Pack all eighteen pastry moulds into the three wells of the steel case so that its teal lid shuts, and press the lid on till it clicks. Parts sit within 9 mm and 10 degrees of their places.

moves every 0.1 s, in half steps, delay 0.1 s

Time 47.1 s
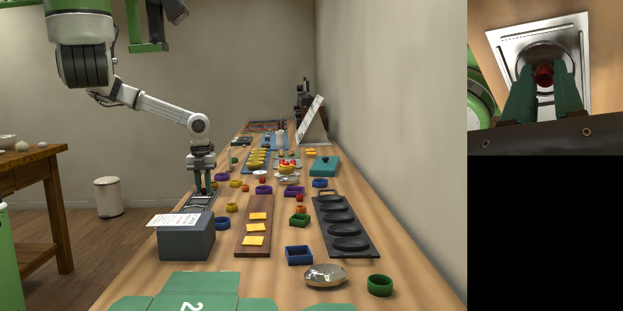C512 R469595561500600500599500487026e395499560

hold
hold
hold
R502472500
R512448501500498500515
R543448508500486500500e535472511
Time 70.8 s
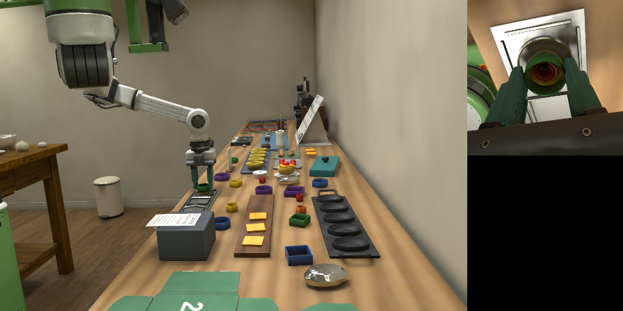C512 R469592560500600500599500487042e393501559

R500514500
hold
hold
R500500500500500500510
R500500500500500500509
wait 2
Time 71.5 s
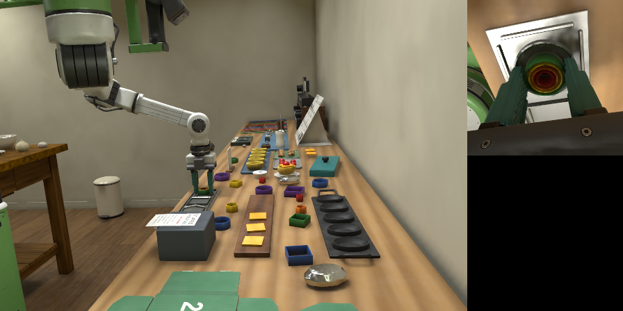C512 R469594560500600500599500487042e393503559

hold
hold
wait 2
R502474496
R505450484500500500514
R512450451
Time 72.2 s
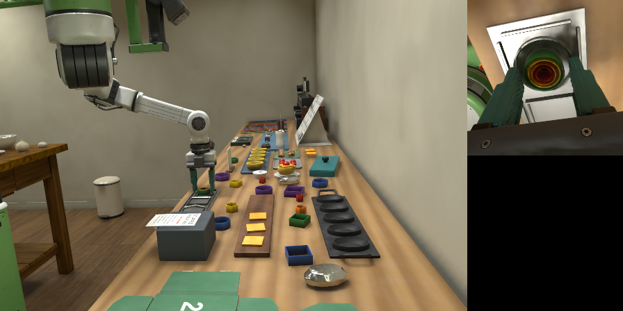C512 R469591560500600500599500487051e393502559

R521468416e521484508
R525480399e537490511
R525486395e543502510
R525492393
R527496393
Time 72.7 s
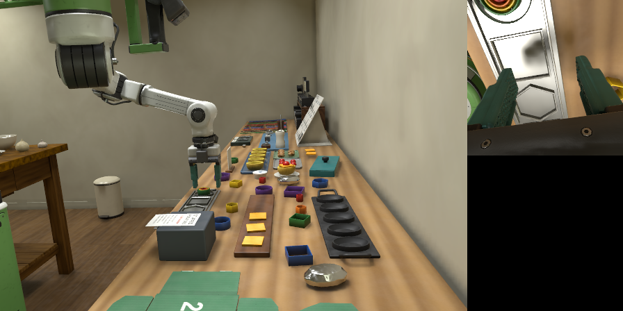C512 R475584536500600500599500487065e399498561

R527498393
R527498393
R525502395
R525506395
R525510395
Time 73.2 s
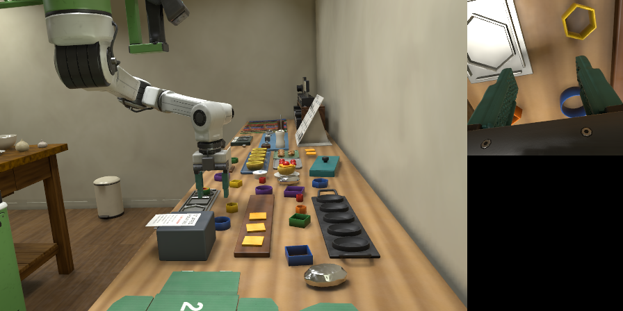C512 R482584508500600500599500487065e419506562

R525514399
R519520422
R512522451
R504514478
hold
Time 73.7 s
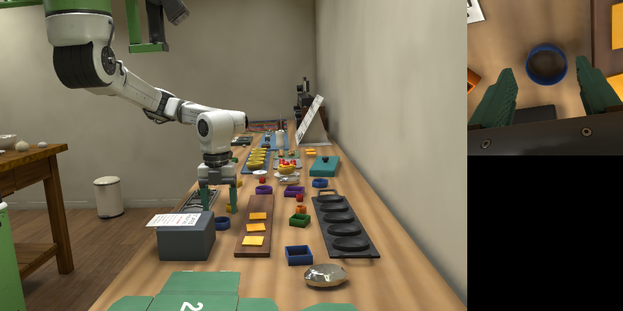C512 R487588488500600500599500487065e440517555

hold
hold
R500516500
R500530500
R500532500
R500524500
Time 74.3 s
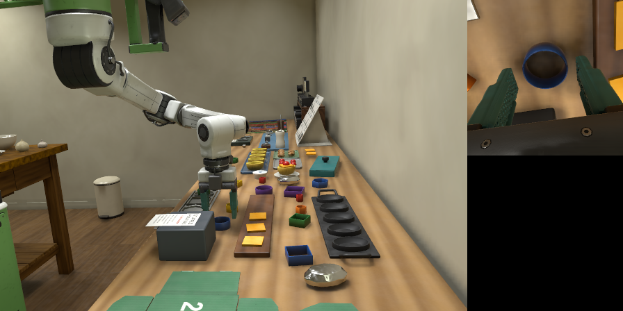C512 R487592488500600500599500487065e440519554

R500514500
hold
R500500500
R500500500500500500482
hold
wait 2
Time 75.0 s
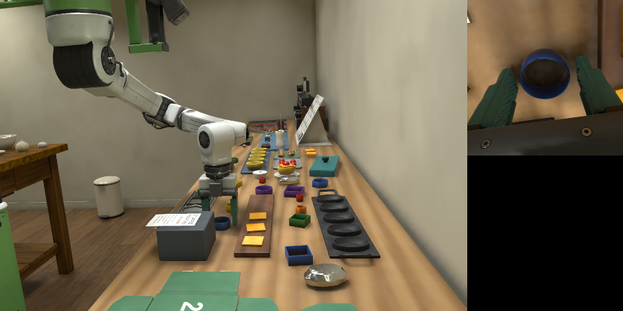C512 R487596488500600500599500487065e440521554

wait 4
R500498500500500500495
hold
hold
hold
R497478510
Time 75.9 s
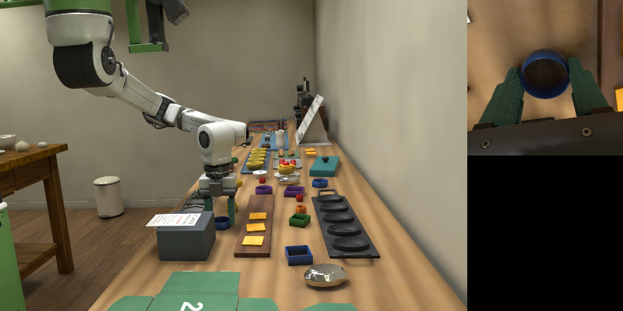C512 R487595488500600500599500487050e440521554

R492458527
R485456560
R480466588
R475476603
R473482605
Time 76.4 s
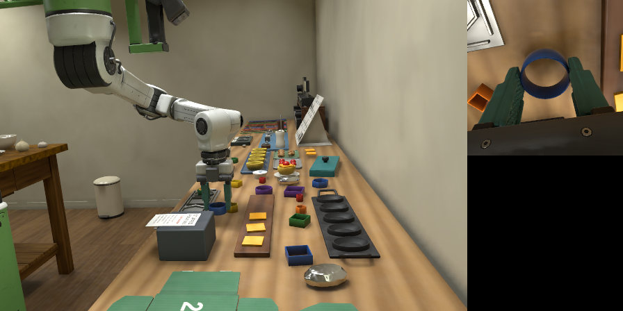C512 R484587499500600500599500487050e429512559

R473486605
R473488607
R473490607
R473494607
R475496605
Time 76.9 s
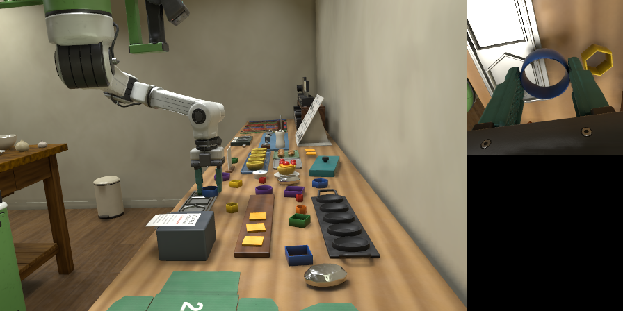C512 R477583528500600500599500487050e406500562

R475498605
R473504607
R475512601
R482518570e486502495
R491520535
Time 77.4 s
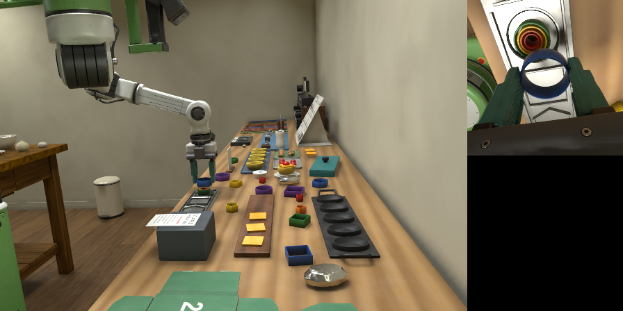C512 R470584556500600500599500487050e393497560

R499514512
hold
hold
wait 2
R500502498
R498506498
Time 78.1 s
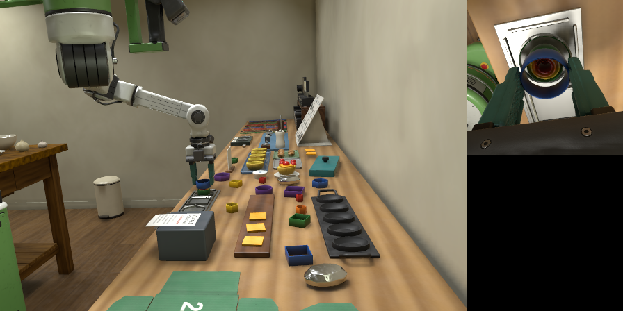C512 R469587561500600500599500487050e393498560

R500518500
R500528500
R500530500
R500524500
R500514500
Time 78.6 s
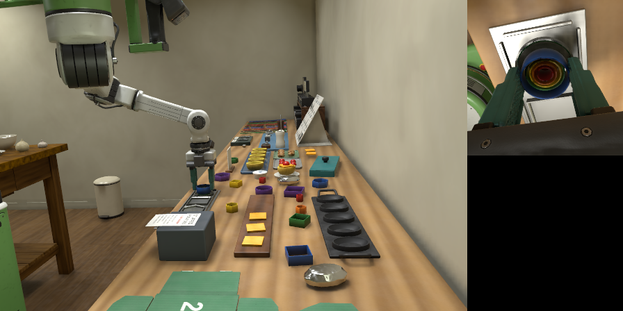C512 R469592561500600500599500487050e393501559

hold
hold
R500500500500500500510
R500500500500500500509
hold
hold
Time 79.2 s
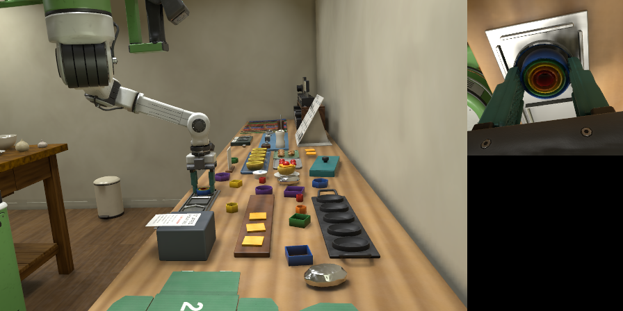C512 R469594561500600500599500487054e394502559

hold
hold
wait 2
R504472500
R514448499500500500514
R548448498
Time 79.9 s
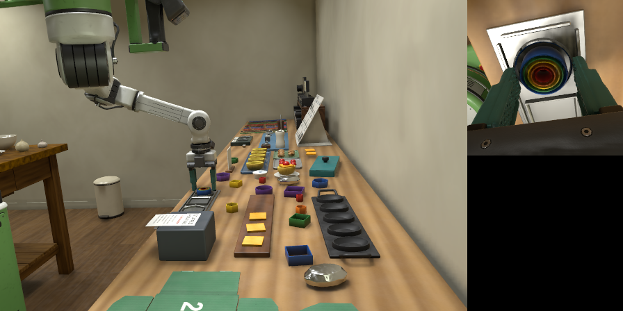C512 R470590561500600500599500487059e393501559

R586464494e580484519
R608478494
R610488494
R610496492
R610502492e604514495
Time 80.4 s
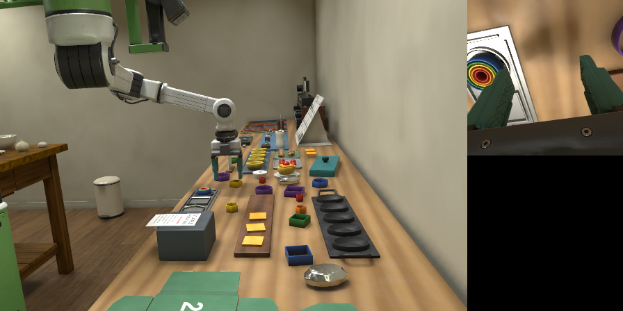C512 R494583559500600500599500487073e413499563

R610508494e607512488
R604514495e603512483
R578522495e577518481
R548524498
R522516500
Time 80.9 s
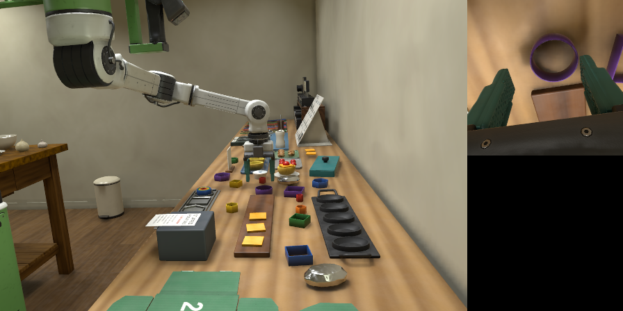C512 R519587558499600499599500487073e440503559

hold
hold
hold
hold
R498516500
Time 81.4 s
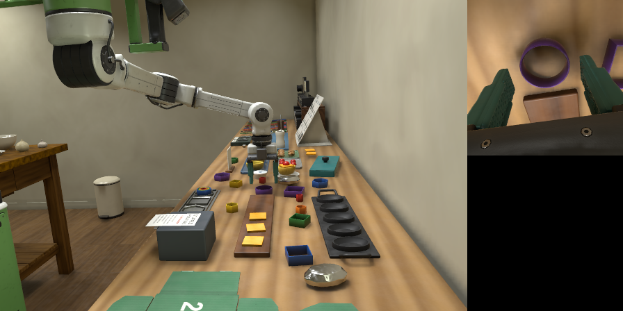C512 R521589558500600500599500487073e442504558

R498530498
R500534496
R500524498
R500514500
hold
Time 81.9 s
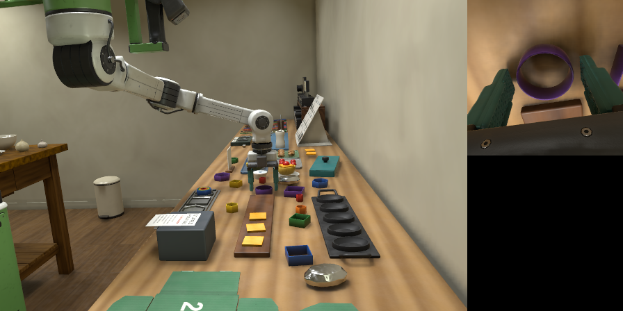C512 R521595557500600500599500487073e443508557

R500500500
R498498500500500500482
hold
hold
hold
hold
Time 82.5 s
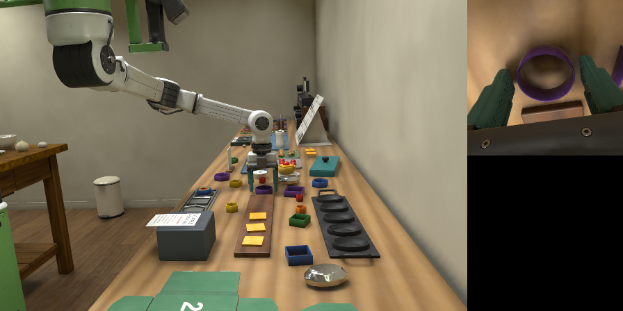C512 R521595557500600500599500487068e443509557

hold
hold
R500500500500500500495
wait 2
R490476501
R474454500
R440450503e438462524
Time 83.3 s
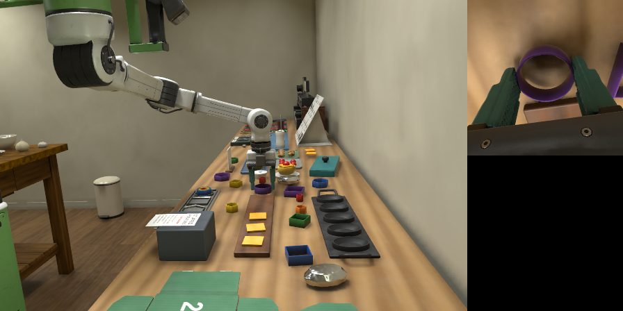C512 R519592558500600500599500487058e442508558

R410462506500500500500e412466524
R394472507e395472519
R390480506e393476512
R388486506e394482503
R388492506e391484496
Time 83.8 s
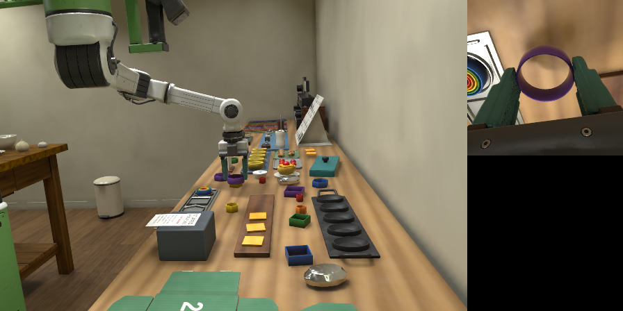C512 R494584559501600500599500487058e419499563

R388502506e397488489
R396510505e404490484
R428518504
R464520501
R488516499
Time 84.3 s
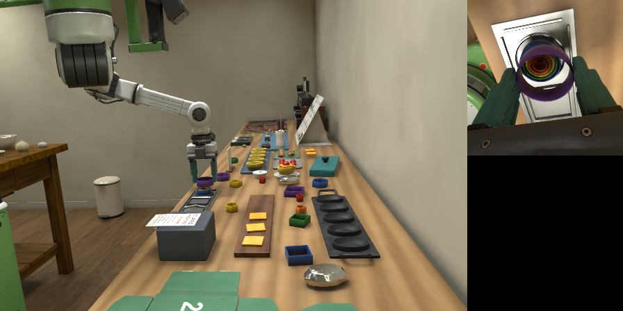C512 R470586561500600500599500487058e393497560

hold
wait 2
R500500500
R500506500
R500518500
R500528500
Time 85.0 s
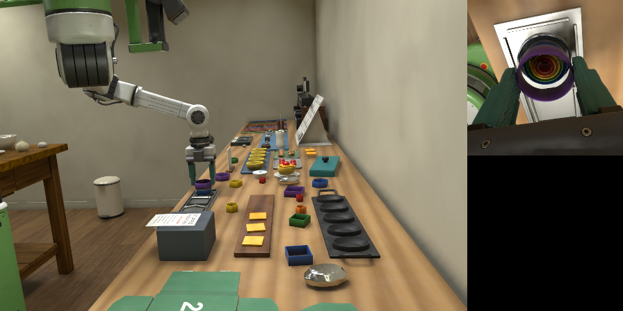C512 R469588561500600500599500487058e392498560

R500530500
R500524500
R500514500
hold
hold
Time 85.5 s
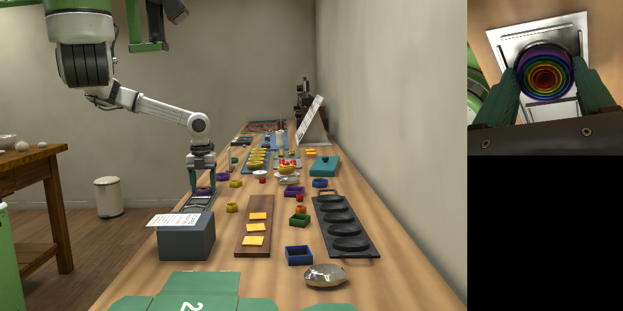C512 R469594561500600500599500487058e393502559

R500500500500500500510
R500500500500500500509
hold
hold
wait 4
R502474502
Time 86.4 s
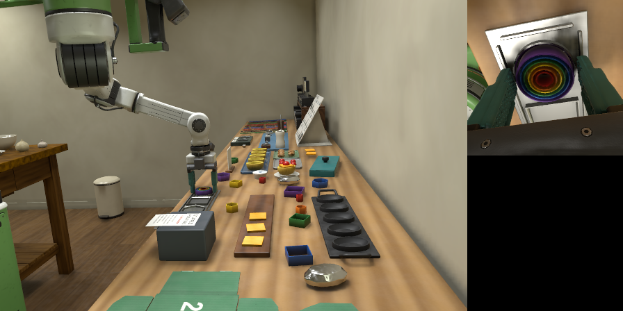C512 R469594561500600500599500487067e393502559

R511450507500502500466
R540450525500508500500
R572466542500514500500
R589478552500516500500e586492516
R591486554500518500500
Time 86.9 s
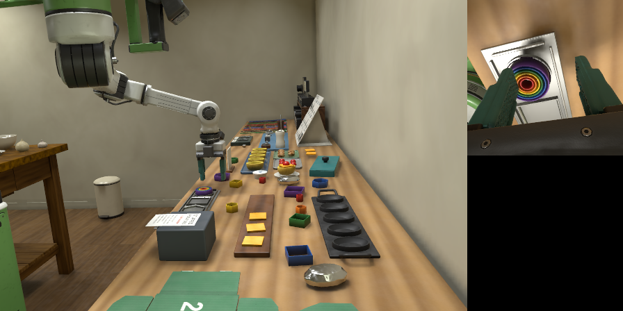C512 R480585567500600500598500480059e400498561

R591492556502518500500
R591498554502518500500
R591500554502518498500
R591506554500518498500
R591512554500518500500e612514478
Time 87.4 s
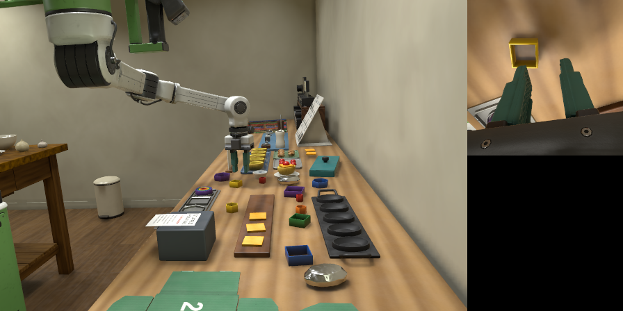C512 R504583582500600500593500464033e425500562

R587516553502518500500
R566520540502518498500
R540524525502516498500
R517516515
hold
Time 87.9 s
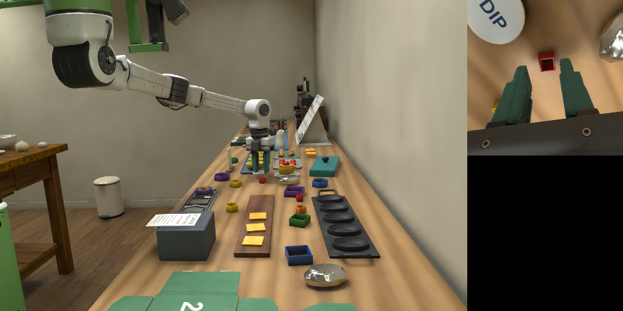C512 R522588592500600499587500450033e451506555

R498500502502500500500
hold
R500502500
R500516498500502500500
R499530494500506500500
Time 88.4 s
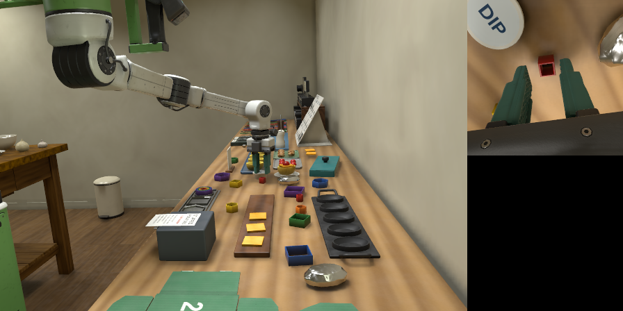C512 R522589592500600500587500450033e452507554

R499532494
R498524498
R500514500
hold
hold
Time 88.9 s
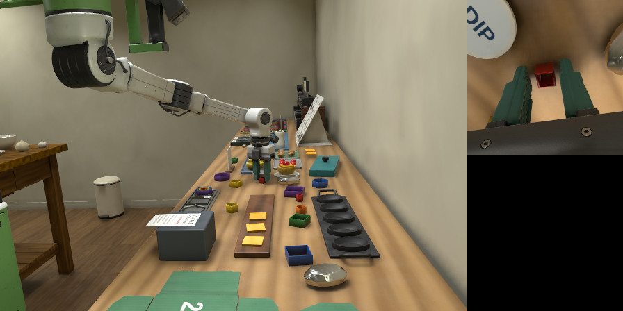C512 R522595591500600500585500448033e454511553

R498498500500500500482
hold
hold
hold
hold
hold
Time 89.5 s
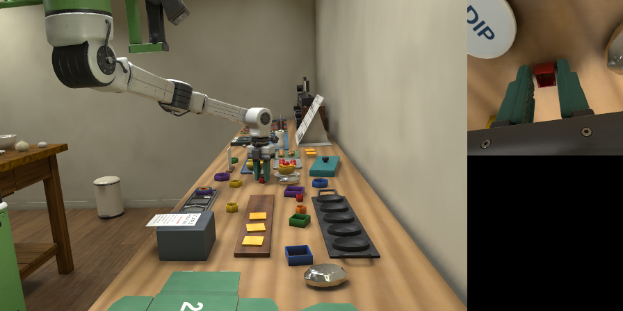C512 R522595591500600500585500448023e453511553

R500500500500500500494
hold
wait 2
R491478491
R478458480500498500500
R456454462500494500500e421460537
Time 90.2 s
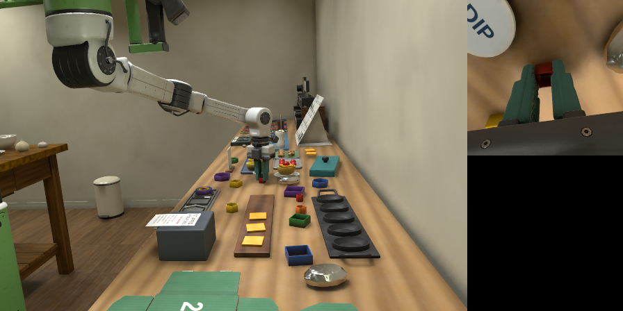C512 R521594591500600500585500448019e452510554

R437466441498488500500e407462536
R421474429498484500500
R419480425498484500500
R419486423498484502500
R417488423498484502500e418480507
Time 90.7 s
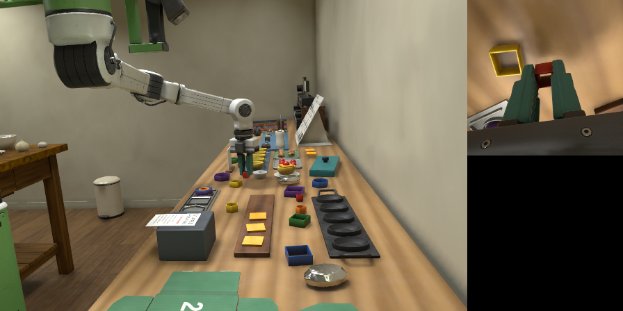C512 R505585576501600501590500457019e427501562

R417492423498484500500e420478503
R417496425500482500500
R417502425498482502500
R419506425498484502500
R421516425500484500500
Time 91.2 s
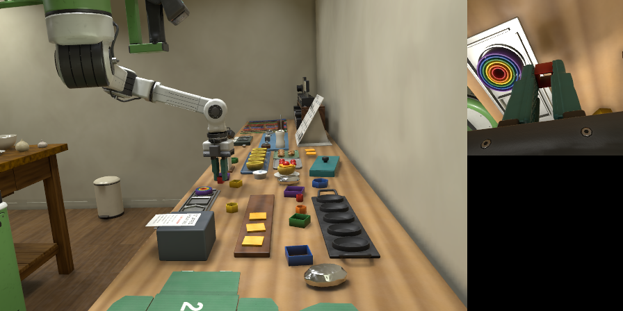C512 R482584555500600501596500472019e405496562

R426524430500484500500
R448530452498484500500
R476530476498484500500
R493520493
R498508498
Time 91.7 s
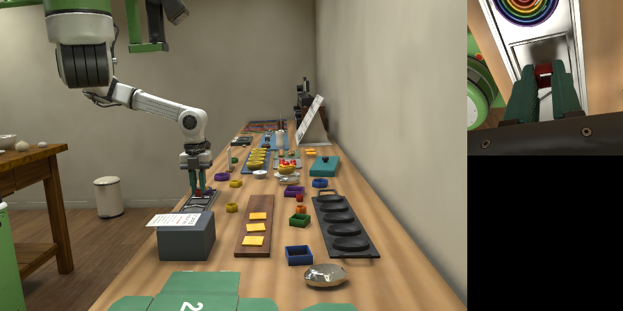C512 R467590541500600500599500486019e392500559

hold
hold
R500504502
R500510502500504500500
R500514502
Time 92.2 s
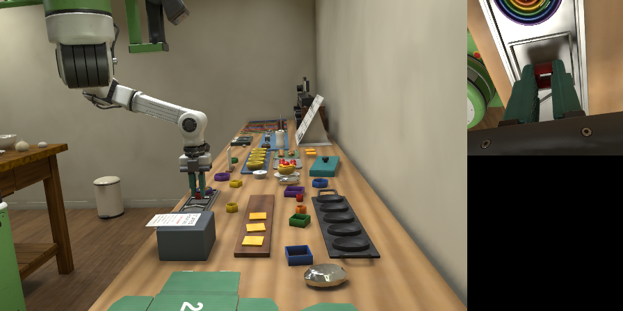C512 R467591541500600500599500487019e392501559

R500514500
R500510500
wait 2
R500500500500500500510
R500500500500500500508
hold
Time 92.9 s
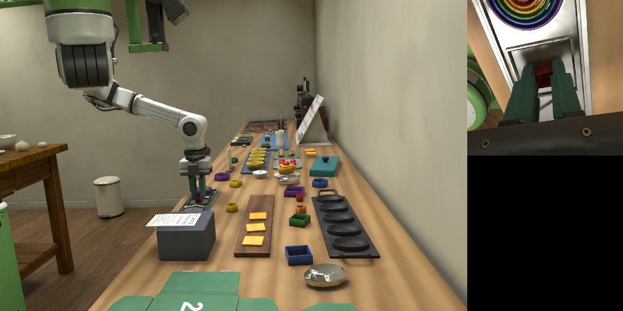C512 R467594541500600500599500485019e393503559

hold
hold
R500500500
hold
hold
R500472496
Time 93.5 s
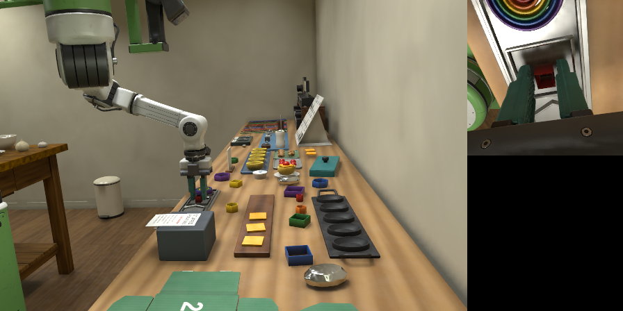C512 R467594541500600500599500485027e393503559

R497448484500498500514
R491450449502486500500
R486466413500472500500
R485478395500466500500
R482488393500466502500
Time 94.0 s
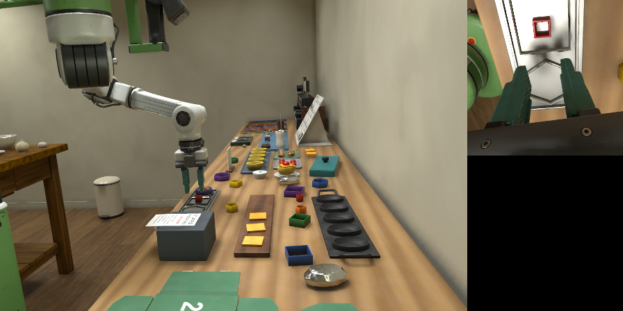C512 R465584528500600500600500499039e392500559

R484496391500466502500
R484502389500466500500
R482510389500466500500
R483516397500466500500
R487522423498466500500
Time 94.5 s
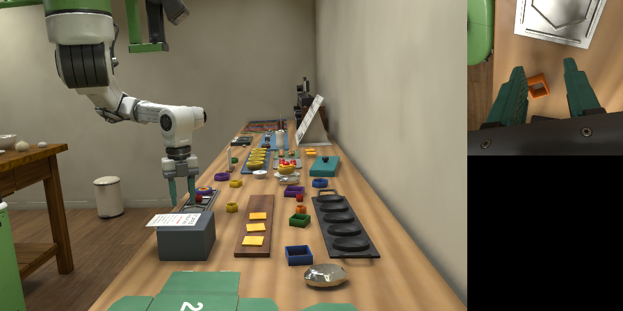C512 R460585499500600501595500530041e401515558

R494524450498468500500
R498516476500480500500
hold
hold
hold
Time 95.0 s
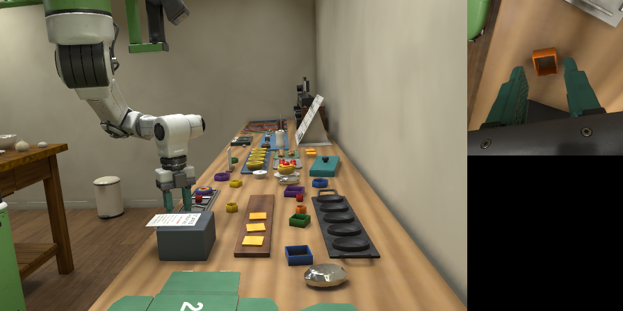C512 R459589489500600500588500547041e406528553

hold
R500516502500502500500
R500530502500504500500
R500532502
R498524500
R500514500
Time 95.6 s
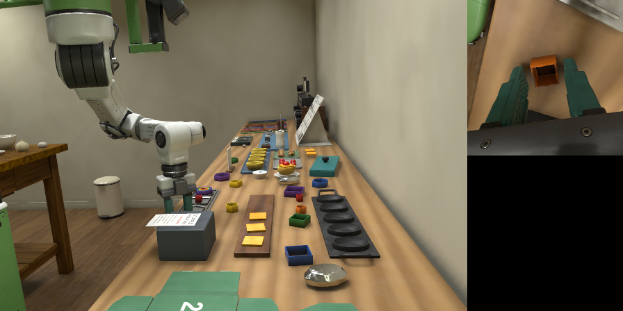C512 R459594490500600500589500545041e405528553

hold
hold
R500498500500500500482
hold
hold
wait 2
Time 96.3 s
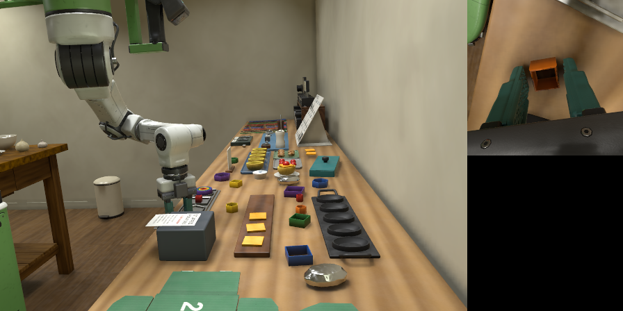C512 R459595490500600500589500545035e405529552

hold
hold
hold
R500500500500500500494
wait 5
R501476510
R504454526500502500500e487470513
R507454558500514500500e474440522
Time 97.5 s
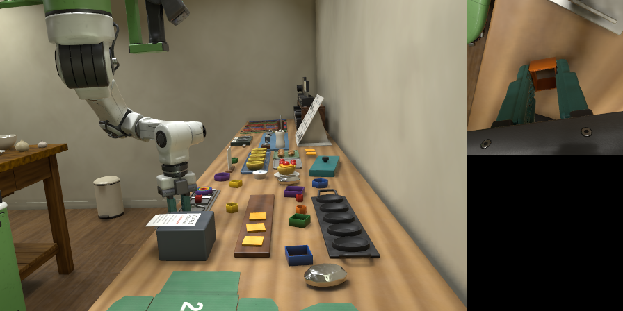C512 R459592491500600500589500545027e405528553

R512464589500524502500e464414529
R515472605498530502500e458410524
R518478607498532500500e457418516
R516486609500532498500
R516492611500532498500
